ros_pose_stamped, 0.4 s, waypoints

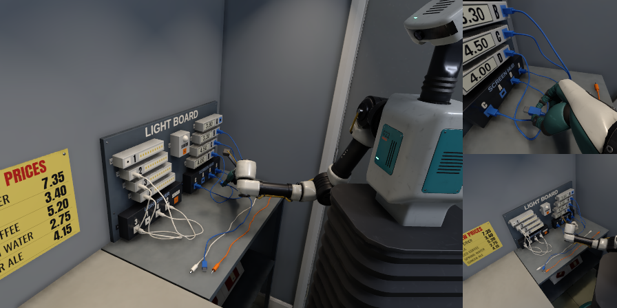R 434 -493 88, 54 -33 -78, -51 -86 1, 3, tips 16 34 123, 16 60 124, 7 45 63, -10 43 55, -22 42 51. Base. Camera 515 673 701, -8 -92 -38, -100 6 6
pose: {position: {x: 0.4338, y: -0.4928, z: 0.0877}, orientation: {x: 0.911, y: -0.246, z: 0.319, w: 0.092}}
gripper: {position: 0.0033}
thumb: {thumb_x: 0.0159, thumb_y: 0.0340, thumb_z: 0.1233}
index: {index_x: 0.0158, index_y: 0.0600, index_z: 0.1242}
middle: {middle_x: 0.0069, middle_y: 0.0446, middle_z: 0.0627}
ring: {ring_x: -0.0101, ring_y: 0.0434, ring_z: 0.0554}
little: {little_x: -0.0220, little_y: 0.0421, little_z: 0.0507}
base: {forward: 0.0000, left: 0.0000, turn_left: 0.000}

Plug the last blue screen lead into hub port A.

pose: {position: {x: 0.4737, y: -0.5436, z: 0.0821}, orientation: {x: 0.907, y: -0.259, z: 0.316, w: 0.096}}
gripper: {position: 0.0000}
thumb: {thumb_x: 0.0169, thumb_y: 0.0451, thumb_z: 0.1200}
index: {index_x: 0.0177, index_y: 0.0485, index_z: 0.1204}
middle: {middle_x: 0.0069, middle_y: 0.0447, middle_z: 0.0633}
ring: {ring_x: -0.0103, ring_y: 0.0437, ring_z: 0.0553}
little: {little_x: -0.0213, little_y: 0.0413, little_z: 0.0509}
